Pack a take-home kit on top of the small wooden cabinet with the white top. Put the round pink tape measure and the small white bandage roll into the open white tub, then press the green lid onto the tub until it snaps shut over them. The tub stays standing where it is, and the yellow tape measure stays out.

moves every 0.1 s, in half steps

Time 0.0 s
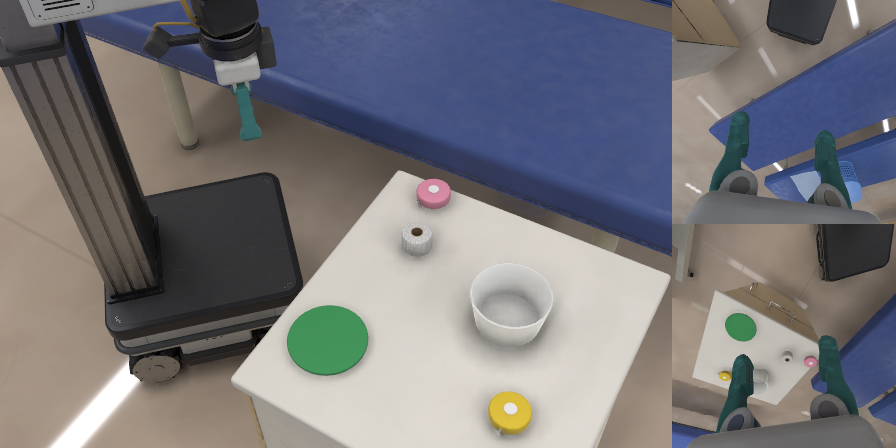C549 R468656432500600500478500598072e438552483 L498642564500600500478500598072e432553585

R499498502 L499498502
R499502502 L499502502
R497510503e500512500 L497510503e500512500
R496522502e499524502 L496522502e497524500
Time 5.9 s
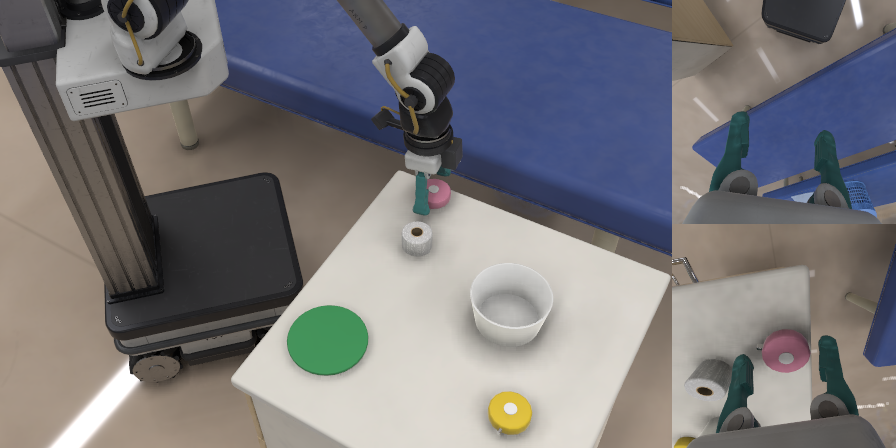C549 R527720456506600497543500590072e471616486 L498687564500600500478500598072e432598585

hold
R499498502
hold
R499498502500500500468
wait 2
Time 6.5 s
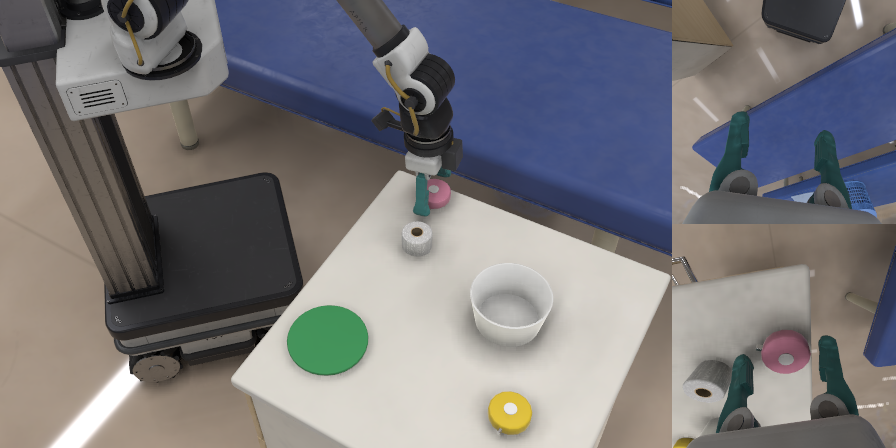C549 R527720456506600497543500590070e472616486 L498687564500600500478500598072e432598585

hold
hold
hold
R499494502
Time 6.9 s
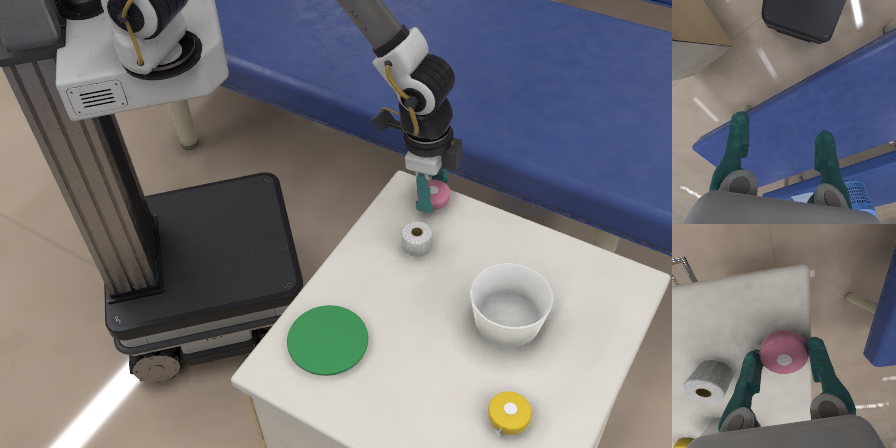C549 R527720456506600497543500590050e472616486 L498687564500600500478500598072e432598585

R499478502
R500458497
R505438475498504496500
R514430449495506493500
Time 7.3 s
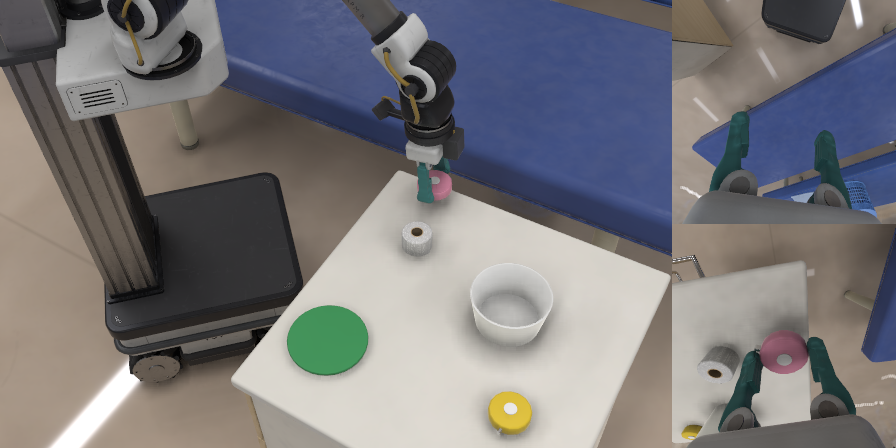C549 R528712454508600496544500590050e469613487 L498687564500600500478500598072e432598585

R525444421492510488500
R533462402489514485500
R536472396489514485500
R536476396489514482500
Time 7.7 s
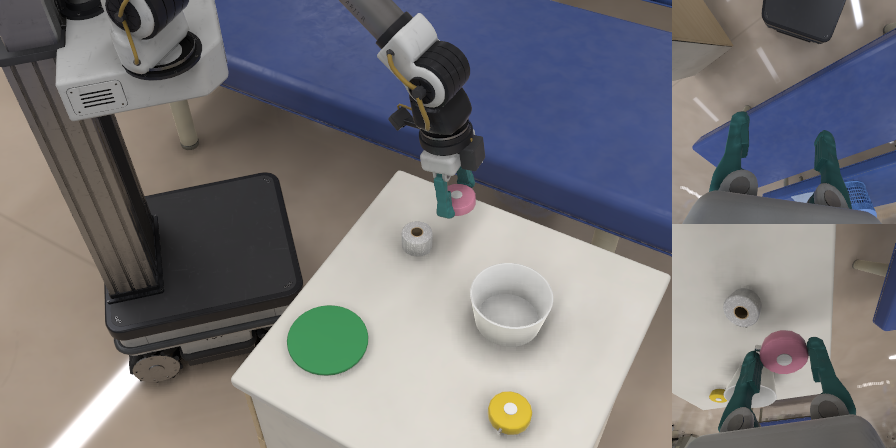C549 R534703435515598489552501586050e469616481 L498687564500600500478500598072e432598585

R536480394489514482500
R537488392489514482500
R536496394487514481500
R532502401489514482500
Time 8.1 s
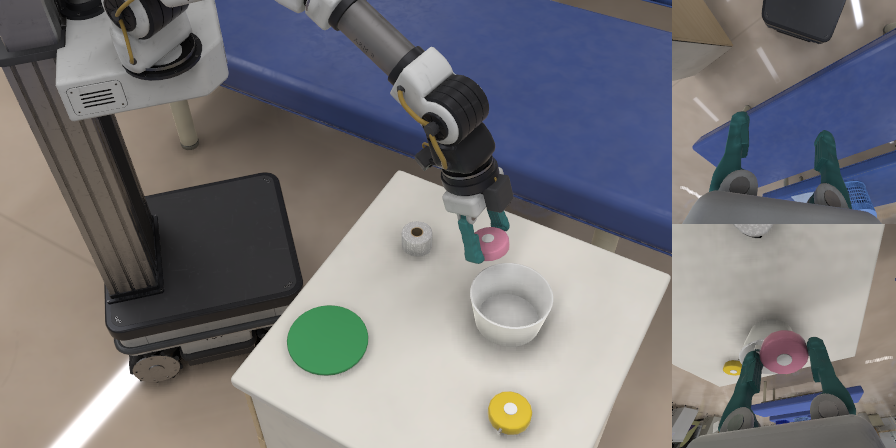C549 R542701412525595480560501580050e472628472 L498687564500600500478500598072e432597585

R525502421490510487500
R517502446492506491500
R509498474495504493500
R501498493
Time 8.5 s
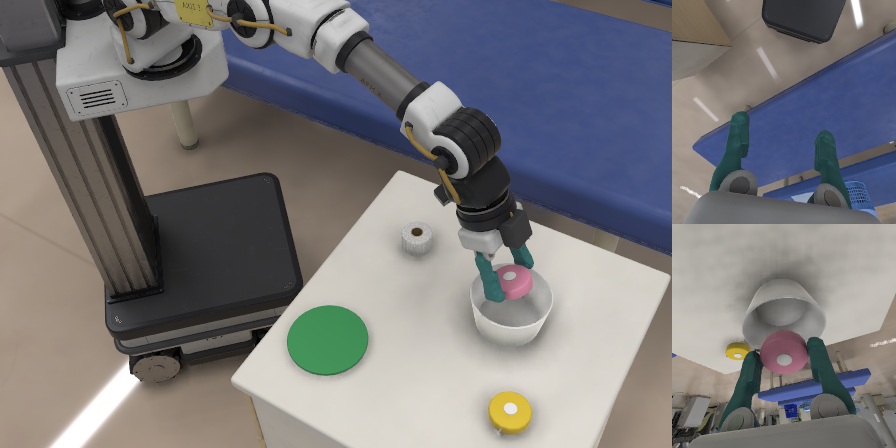C549 R547701399530592474565500576050e474640466 L498687564500600500478500598072e432597585

hold
hold
hold
hold
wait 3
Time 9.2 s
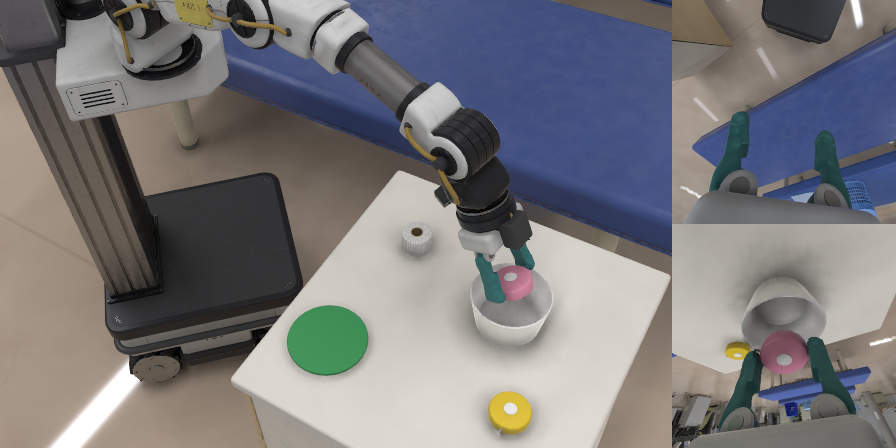C549 R547701399531591474565500576050e474640466 L498687564500600500478500598072e432597585

R497516503
R499534502
R502548501
R500552503
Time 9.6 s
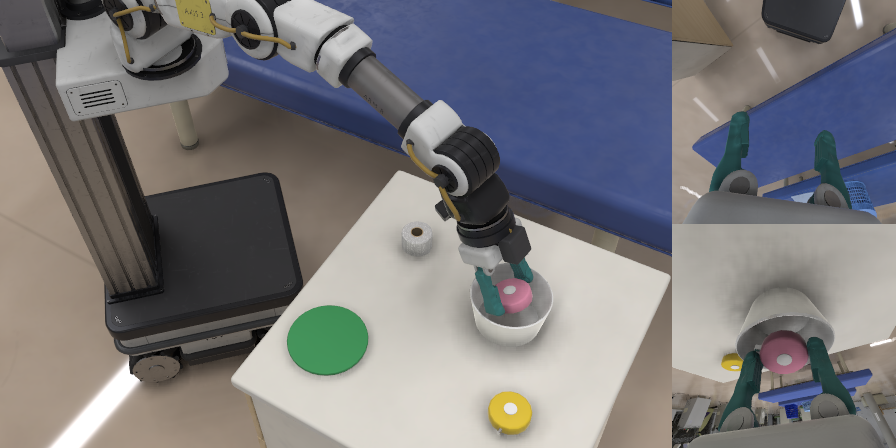C549 R547710399530592474565500576050e474644465 L498687564500600500478500598072e432597585

R499546502498500499500
R497530503
R497512503
R497502503
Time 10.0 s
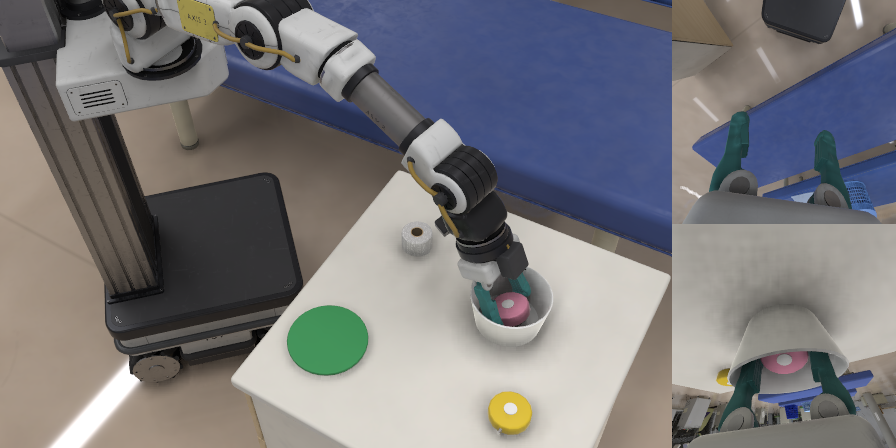C549 R547716399531591473565500576050e475647465 L498687564500600500478500598072e432597585

hold
hold
R497496500500500500510
R496496502500500500504
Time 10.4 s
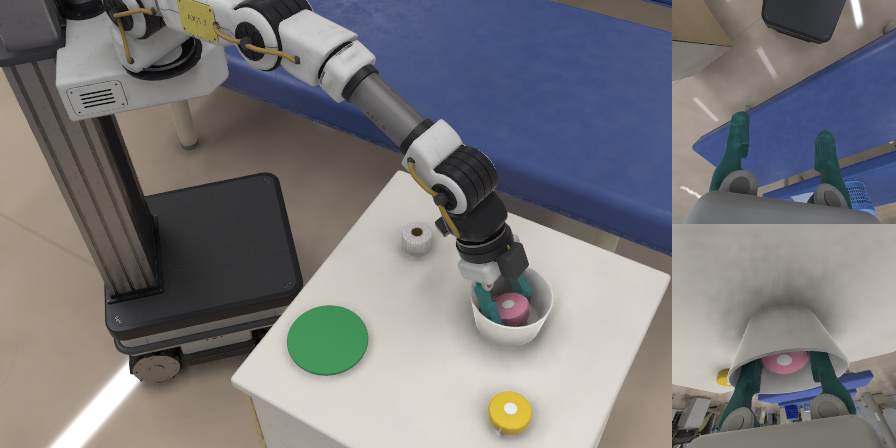C549 R547716399531591473565500576050e475648465 L498687564500600500478500598072e432597585

hold
hold
R499496502
hold
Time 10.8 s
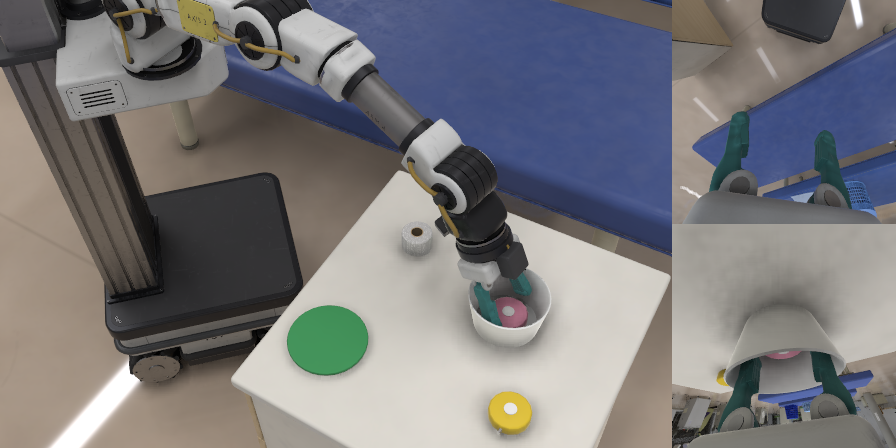C549 R547716399531591473565500576054e475648465 L498687564500600500478500598072e432597585

hold
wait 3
R497482503500500500495
R497462503
R496438502
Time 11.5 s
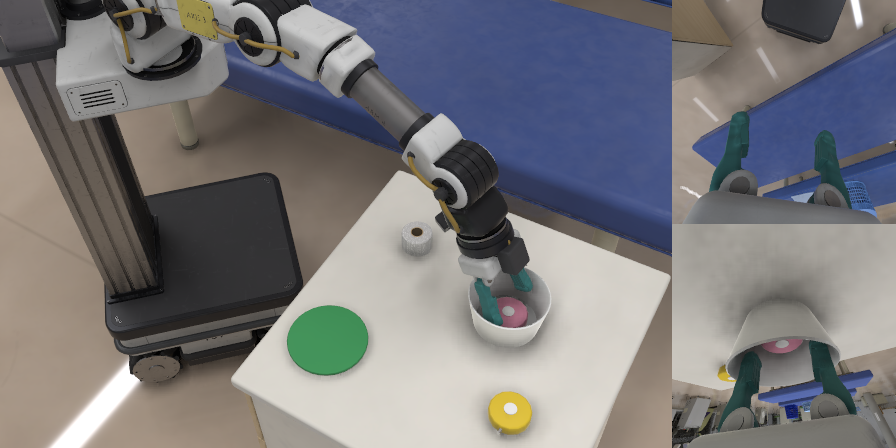C549 R547712399531591473565500576054e475645465 L498687564500600500478500598072e432597585

R492424506
R474440530500498500500
R453468555
R439494571500496500500
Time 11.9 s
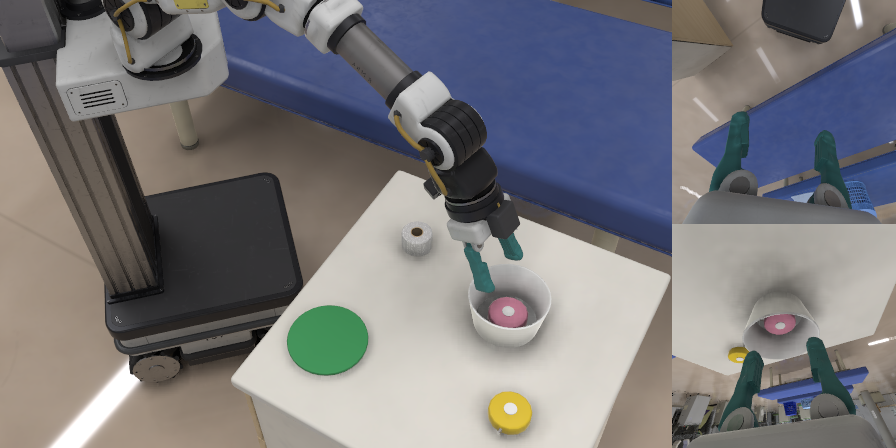C549 R542701405531591473564500576049e471628470 L498687564500600501478499598072e432597585

R434512578
R431522578502496501500
R431524578502496501500
R434524578502496501500
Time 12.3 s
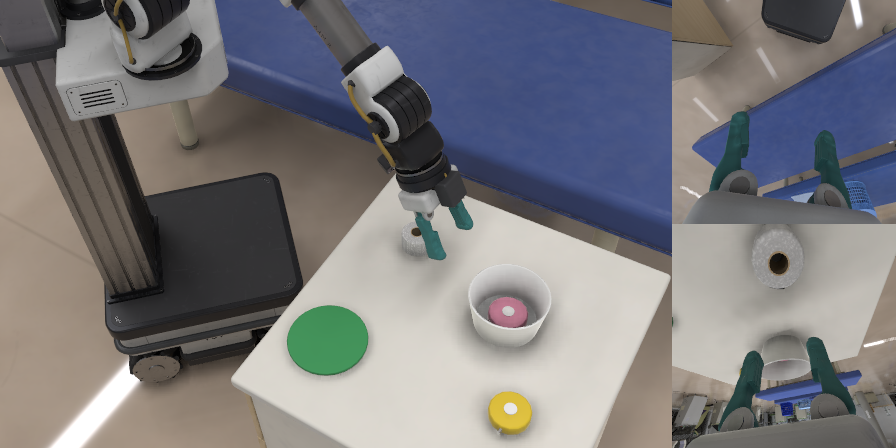C549 R529705421533591474562500578049e464613478 L498687564500600501478499598072e432598585

R438522576502496501500
R452516556
R466512537
R482508518
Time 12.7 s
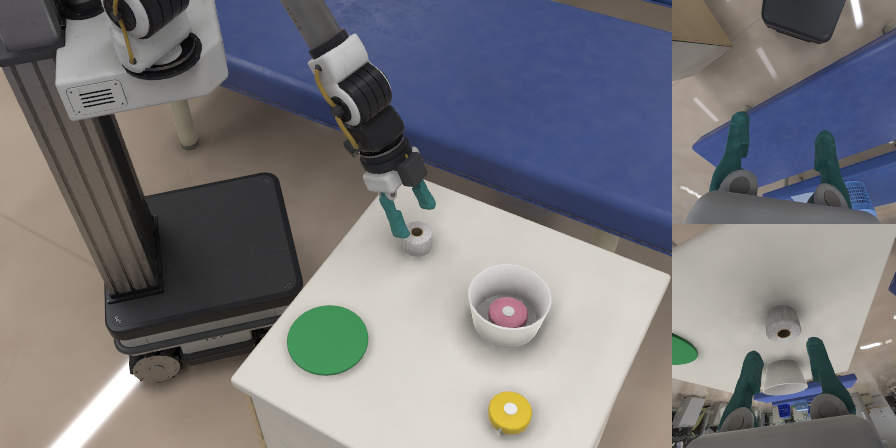C549 R518709433533591475561500579049e459606483 L498687564500600500478500598072e432598585

hold
R497498503
hold
R499498502500498500523
R500506500
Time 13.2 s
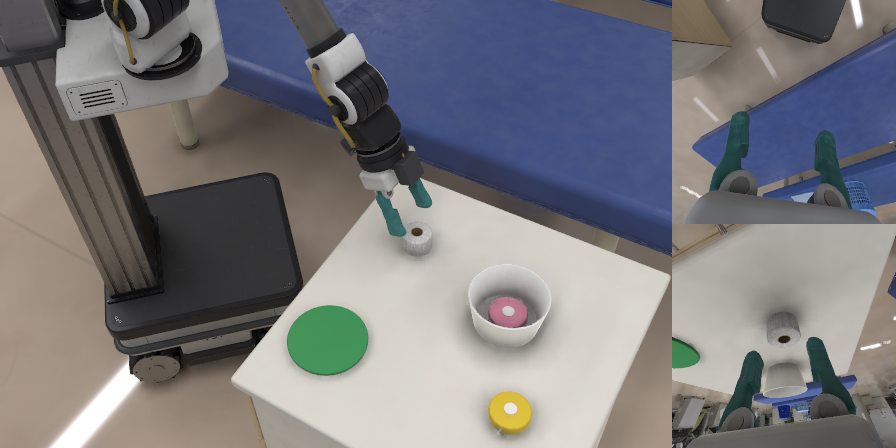C549 R518709434533591475560500580049e458606483 L498687564500600500478500598072e432598585

R500514500
R501520498
R503522497
R503520497
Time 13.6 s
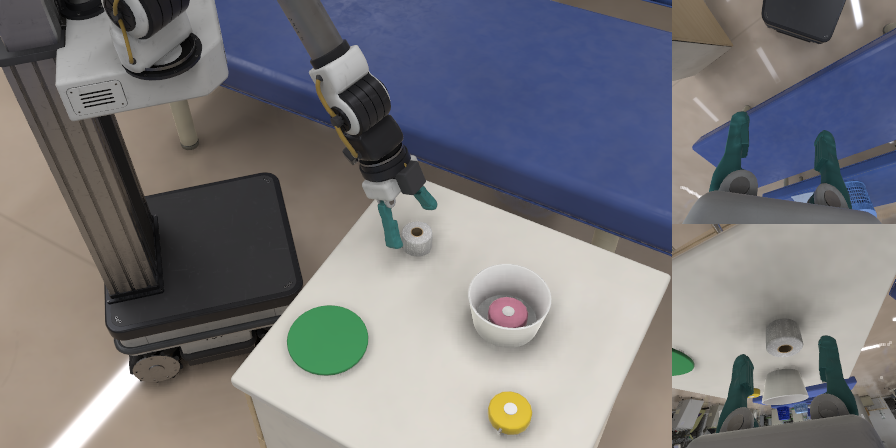C549 R519714433533591476560500580072e461609481 L498687564500600500478500598072e432598585

R501520498
R501518498
R501516498
R500508500
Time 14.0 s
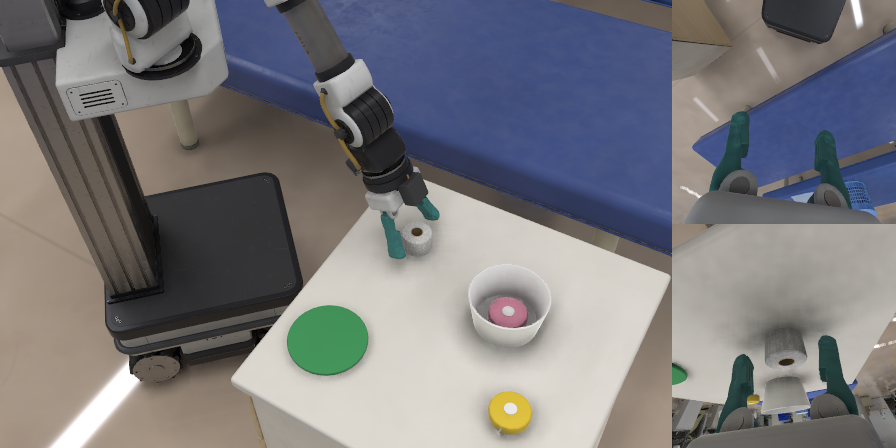C549 R519718433533591476560500580072e463611479 L498687564500600500478500598072e432598585

hold
hold
hold
R497498500500500500460
hold
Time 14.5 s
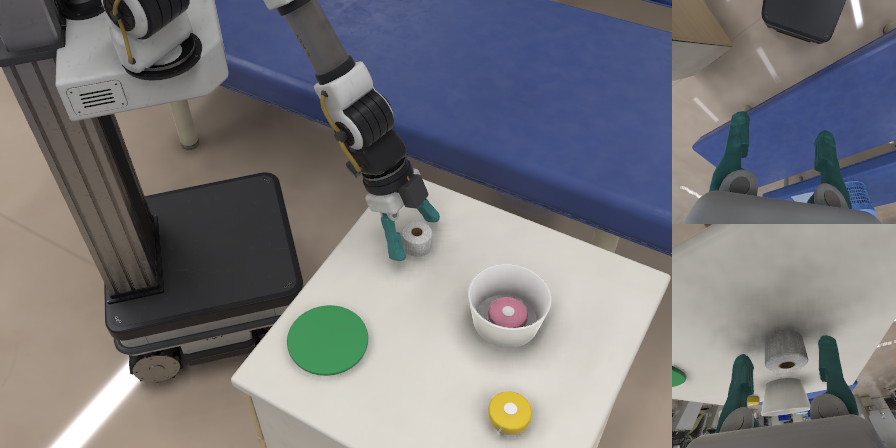C549 R519719433533591476560500580072e463612478 L498687564500600500478500598072e432598585

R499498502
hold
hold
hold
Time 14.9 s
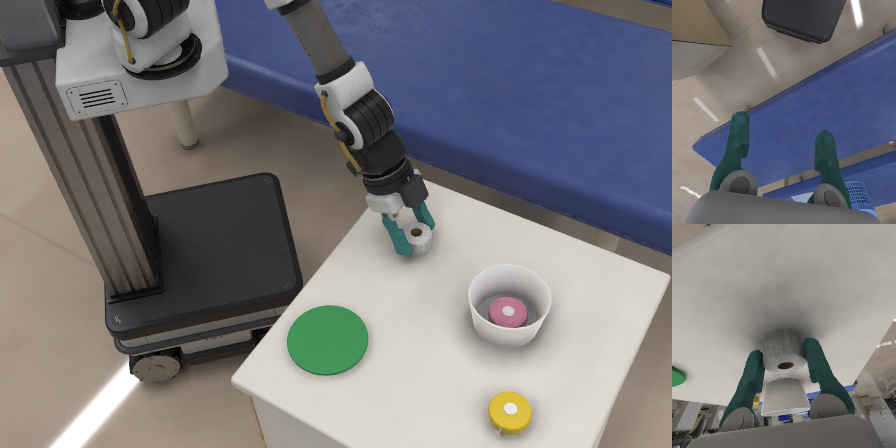C549 R519719433533591476560500580042e463612478 L498687564500600500478500598072e432598585

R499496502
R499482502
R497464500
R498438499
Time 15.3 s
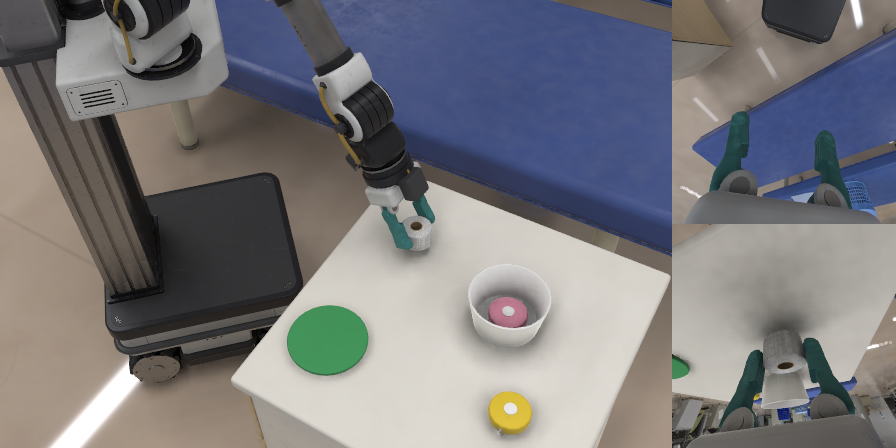C549 R519714433533591476560500580042e462610480 L498687564500600500478500598072e432598585

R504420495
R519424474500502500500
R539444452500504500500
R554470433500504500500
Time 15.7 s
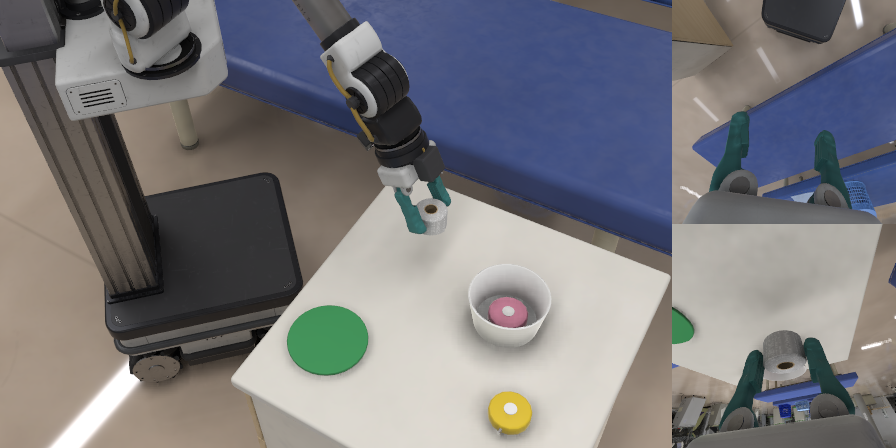C549 R526700425532592475561500579044e460607482 L498687564500600500478500598072e432598585

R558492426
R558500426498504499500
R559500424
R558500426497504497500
